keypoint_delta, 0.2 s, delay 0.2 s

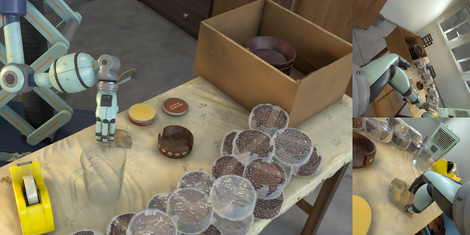R -117 1045 1099, 0 100 -3, 0 -3 -100, 42, tips 13 18 125, 21 75 126, 4 75 125, -13 76 122. L -66 697 1682, -2 12 -99, -92 -39 -3, 96, tips 15 12 123, 21 -106 124, 4 -106 125, -13 -107 122. Camera 1061, 6 66 75, 100 -9 0

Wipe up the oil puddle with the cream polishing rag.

R509502503500501490500501507t508507497i500500500m500500500r500501501 L501500499
